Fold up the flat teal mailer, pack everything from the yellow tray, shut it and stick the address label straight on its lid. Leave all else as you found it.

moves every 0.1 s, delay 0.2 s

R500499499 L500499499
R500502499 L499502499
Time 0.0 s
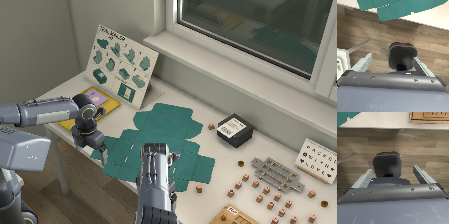C542 R493773443500600500582500443110e494691368 L433775496500600500582500443110e372692453

R500510499e500509501 L499510499e500509500
R499518499e500518500 L499518499e500518500
R499522499e500523500 L500522499e500523500
R499520499e500522499 L500519499e500522500
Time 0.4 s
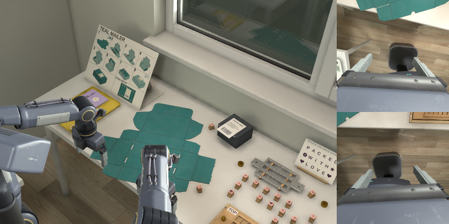C542 R493778443500600500582500443110e494695368 L433780496500600500582500443110e372696453

R500514499e500518499 L500514499e500518500
R500506500 L500506499
hold
hold
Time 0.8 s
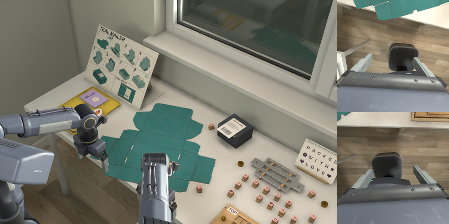C542 R493783443500600500582500443110e494702368 L433785496500600500582500443110e372703453

hold
L499500500
B501500501
R499499499 B508500507
B521500518
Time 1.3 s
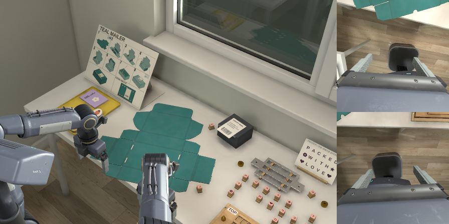C542 R493784443500600500582500443110e494702368 L433785496500600500582500443110e372703453

B536500530
B547500540
B556501548
B560502551
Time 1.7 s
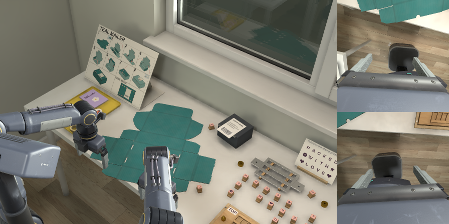C542 R494783456500600500586500449110e503702386 L432785505500600500586500449110e374703461

B563502554
B561502552
B554501546
B545501538
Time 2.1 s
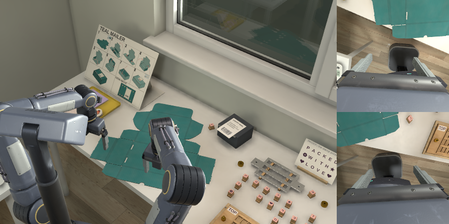C542 R497783490500600500593500462110e515702421 L427786529500600500593500463110e377703475

B534500529
B521500518
L500499498
R500499497
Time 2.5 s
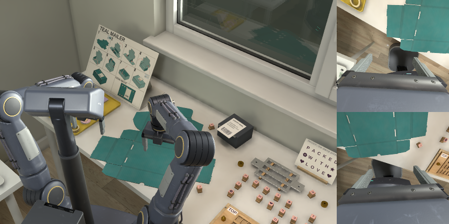C542 R495783512500600500596500472110e520702442 L422786544500600500596500472110e377703484

hold
hold
hold
hold
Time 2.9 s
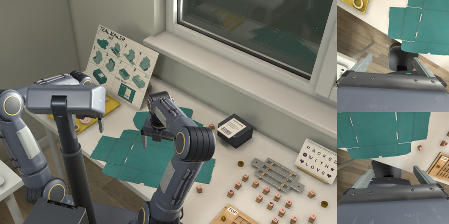C542 R495783512500600500596500473110e520702442 L421785544500600500596500473110e377703484

hold
R507507508500500500494 L505506506500500500494
R515516519500500501482 L511515515500500499482
R524526531501500502500 L518525526499500498500
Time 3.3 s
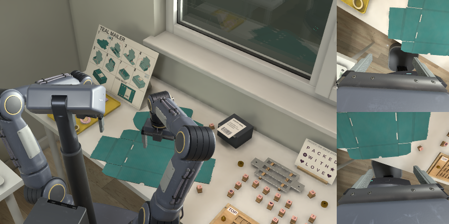C542 R495784513500600500596500473110e520702444 L422786544500600500596500473110e378703485

R530532538501500502470 L523531533500500498474
R533534541501500502500 L526534536500500498500
R533534541501500502473 L526534537500500497487
R533535542502500502500 L527535537500500497500
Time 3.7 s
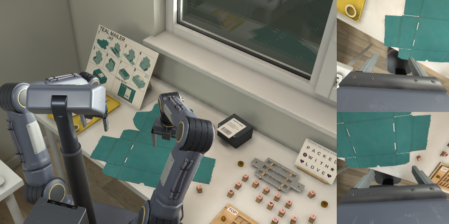C542 R506795527497600500596502473087e521705459 L430797556502600499596498473079e387707501

R533536543502500502488 L527535537500500497488
R534536543502500502500 L527536537500500497500
R533534542501500502490 L526535536500500497491
R531534539501500502500 L523535532
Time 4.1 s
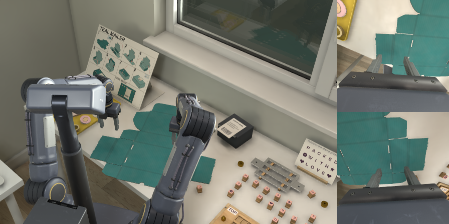C542 R520811545494600501596506473056e526716478 L441812573506600498596494473054e398719519

R528536536501500502500 L519536527500499498500
R518537523 L511535516
R507536510 L504532506501500499500
R501527502 L500522500
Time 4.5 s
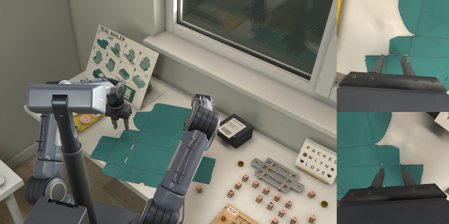C542 R532826562491600501596509473046e531732493 L450828585509600497596491473045e406733531

R500517500 L499513499
R499507500501500500500 L500505499
hold
hold
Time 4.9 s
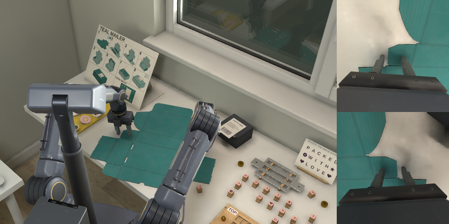C542 R533836563491600502596509473045e532736495 L451836586509600498596491473045e407736533

R496501499 L502501498
R492500499 L504500496
R490500500500500501497 L506500496
R490499500 L507499496
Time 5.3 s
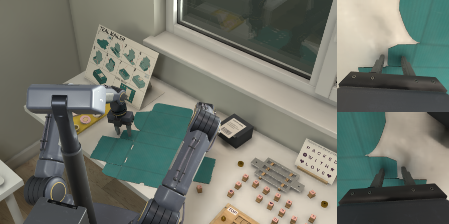C542 R533836563492600502596509473046e531735495 L451836586508600498596491473045e408736533

R492499500 L506499496
R494499500 L505499497
R495496500 L503496497
R495493500 L503493497
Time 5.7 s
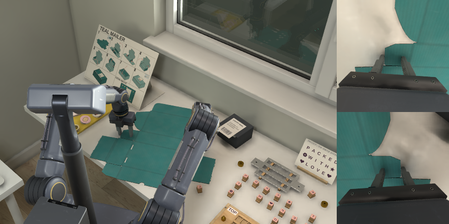C542 R531836563492600502596509473044e530735496 L453836585508600498596491473046e409736532

R495489500501500502500 L504490498499500497500
R494487501502500504500 L505487498499500496500
R492484501502500507500 L507484497498500493500
R490481502503499510500 L509481496498501491500
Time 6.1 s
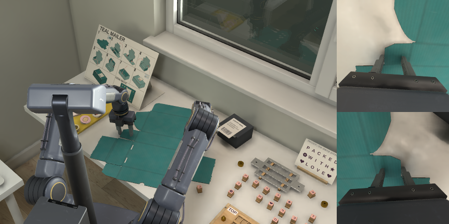C542 R531834563491600503596510472044e531734494 L453834585510599497596490474046e408734532

R487479503504499512500 L512479495497501488500
R485480503504500513500 L513479495496501486500
R491487501503500511500 L507488496496500488500
R500498499502500509500 L499498499497500492500
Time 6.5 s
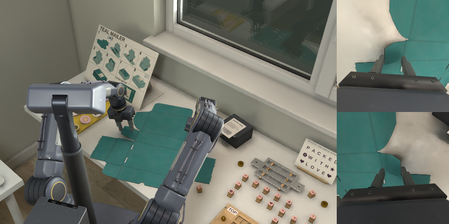C542 R528825564476597507593525473044e535732490 L456825584524597493593475474046e401732531

R509509496502500508500 L490509501498500493500
R513516495502500507500 L486516503498500493500
R510518496502500507500 L489518502498500492500
R502516498502500507500 L496517500498500493500
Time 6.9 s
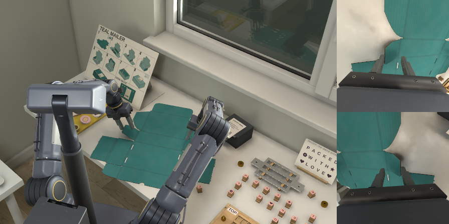C542 R530827563466594510590535474043e541736488 L454827585533594491590465475045e394735533

R493508501502500506500 L506508497499500494500
R488499503502500505500 L511499496499500495500
R486486503502500504500 L513486496499500496500
R487478502 L513478495499500497500
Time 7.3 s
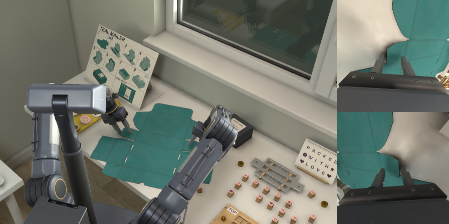C542 R529832564457589512586545475043e545740489 L454832585543590488586455476045e391739535

R483476504501500502500 L516475494
R479479505500499503500 L520479493499500498500
R476485506500500503500 L524485493499500497500
R475490507501500502500 L525490492499500497500
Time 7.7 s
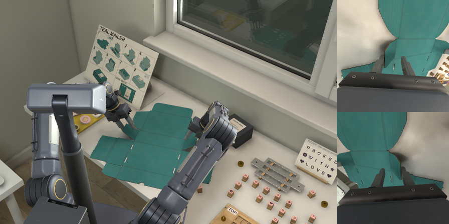C542 R522823565454588513584548476043e543737488 L461823583546588487585452476045e393736533

R473495506501500502500 L525496491500500497500
R474501506501500502500 L525501492500500498500
R475507506 L524507492
R478512506 L522512493
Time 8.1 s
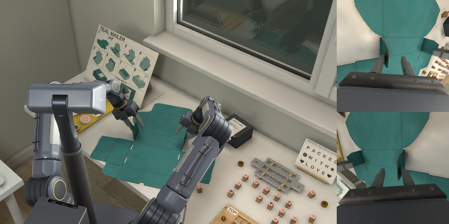C542 R513821568451586514583550477043e539736490 L470821580549586487583449476045e397736534

R482516504 L516515494
R486517503 L513517495
R491517502 L509517497
R494514501 L505515498
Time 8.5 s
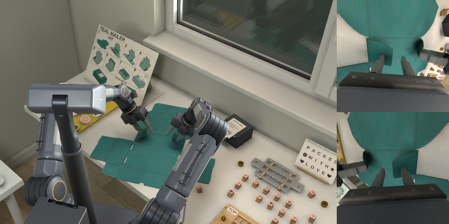C542 R504827571451586514583551477043e537738494 L480827577549586486583449477045e403739536

R497509500 L502508499500500499500
R499501499 L500501499
R502490499 L498491499
R505479498 L494480500
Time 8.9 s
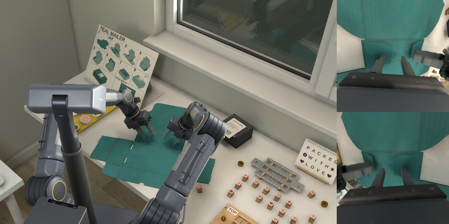C542 R502831571451586514583551477043e537740495 L481831577549586486583449477044e404741537

R511470496 L488470502
R517469492 L481469503500500501500
R527471481499500495500 L467471499502500506500
R535476468497500489500 L453476492503500511500
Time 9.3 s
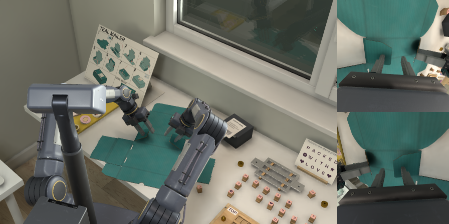C542 R506822570451586514583551477043e537735491 L478822578550586486583449477045e400736534

R541487458496500487500 L442487486504500513500
R546499454496500487500 L436500486504500513500e476477479
R548510452495500487500e506485473 L434510486503500513500
R548515451495500486500 L434515485503500513500
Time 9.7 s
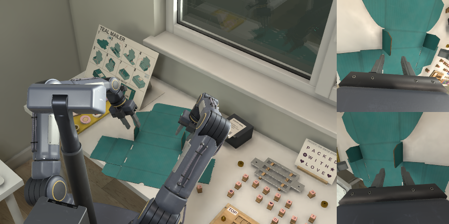C542 R521815556464593511589538475043e538724479 L457815574536593491589463475045e391724524

R542522455496500487500 L440522484504500514500
R536527462497500487500 L449527486504500513500
R524528474497500490500 L465527491503501510500
R511521486498500493500 L482522495501500507500
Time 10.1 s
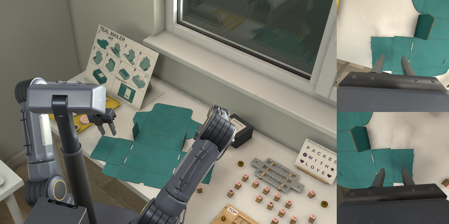C542 R541823537482598505594518473043e540720470 L431823568518598496595482474045e386718517

R504512494 L493513497500500504500
hold
hold
hold
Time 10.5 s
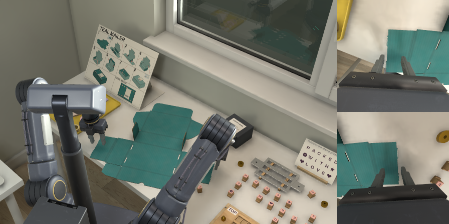C542 R546830532491600503596510473043e539720472 L424830566509600497596490473045e387719519

hold
hold
L500499499
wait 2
R499505499 L499505499
R498511499 L500511499
R497513500 L500512499
R497510500 L500510500
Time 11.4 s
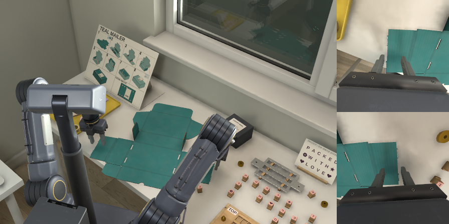C542 R545832532491600503596510473043e540721473 L424832566509600497596490473045e387720520

R497506500 L501507499
R496504500 L503505498
R495502501 L505502498
R494500501 L505500498
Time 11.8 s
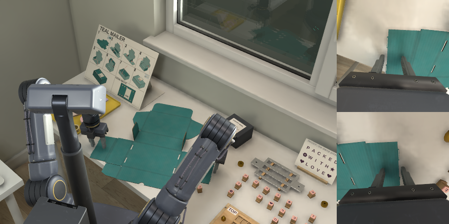C542 R544836532491600503596510473043e540723475 L425836566509600497596490473045e388722522

R494499501 L505499498
L504499498
R496496500 L504496498
R495493500 L504493498
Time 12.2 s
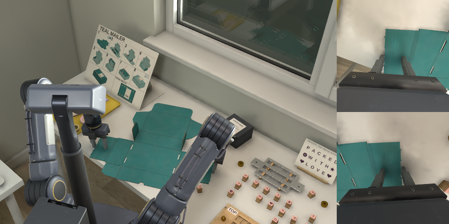C542 R543836533492600503596509472044e539723475 L425836566508600497596491473046e390722522

R495490501500499502500 L504490498500500497500
R494488501501499504500 L505488498499500496500
R492485502502500507500 L507485497498501493500
R490482502503500510500 L510482497498501490500
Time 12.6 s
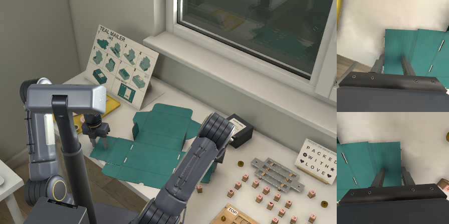C542 R543833533491600503596510473044e539721473 L426834566510599497596490473046e388720520

R487480503504500512500 L512480496497500487500
R484480504504499514500 L516479495496500486500
R481482505504499514500 L519481494496501487500
R479485506503500512500 L521485493497501489500
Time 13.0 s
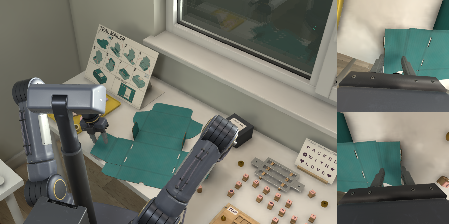C542 R540826533479597507594522473044e542720468 L428826565522597494594477474046e381719517

R479491506502500507500 L521490493
R481496505 L518496494
R488498503500499501500 L511499496
R498501499 L501501498499500499500
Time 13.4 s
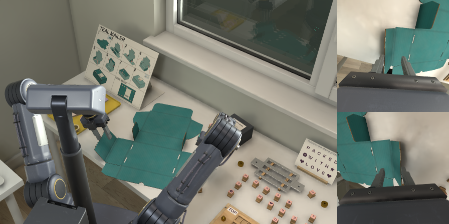C542 R534819535468594509591533474043e542719466 L435819563532595491591467474045e380718515

R508504491500500499500 L488504497500500501500
R514505483500500496500 L479505493501500504500
R507503475499500494500 L481503483502500506500
R496502471498500493500 L488502473503500507500
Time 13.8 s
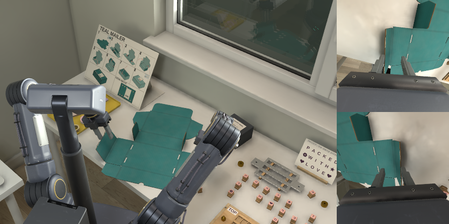C542 R536820533470595508591531474043e541718464 L432820563530595491592469474045e379717514

R481502465497500492500 L497502461503500508500
R471504463497500491500 L504504453503500509500
R466511470498500491500 L512512456502500508500
R467519481498500493500 L518520466502500507500
